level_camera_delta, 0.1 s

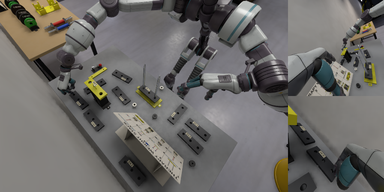R -500 832 504, -1 100 1, -41 0 -91, 0, tips 30 55 100, 26 59 154, 8 54 93. L 242 496 303, -30 95 4, 95 30 -11, 119, tips 21 14 152, 30 -130 154, 6 -130 154. Base. Camera 881, 3 87 50, 100 -3 0

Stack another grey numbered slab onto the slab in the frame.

R500516499500500500500t500500500i500500500m500500500 L500500500 B500500500
